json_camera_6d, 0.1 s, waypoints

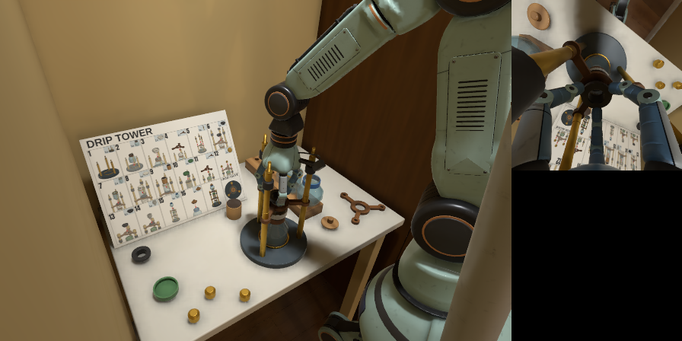R 56 59 773, -4 83 56, -83 29 -48, 42, tips 0 -30 146, 25 14 146, -25 15 146. Base. Camera 659, 4 -82 -56
{"arm": {"position": [0.056, 0.059, 0.773], "rotation": [0.561, 0.484, -0.672, -0.827, 0.289, -0.482], "gripper": 0.042, "thumb": [0.000, -0.030, 0.146], "index": [0.025, 0.014, 0.146], "middle": [-0.025, 0.015, 0.146]}, "base": [0.000, 0.000, 0.000]}

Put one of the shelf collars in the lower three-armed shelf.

{"arm": {"position": [0.057, 0.064, 0.778], "rotation": [0.560, 0.484, -0.672, -0.827, 0.289, -0.482], "gripper": 0.028, "thumb": [0.000, -0.020, 0.143], "index": [0.015, 0.007, 0.142], "middle": [-0.014, 0.008, 0.142]}, "base": [0.000, 0.000, 0.000]}
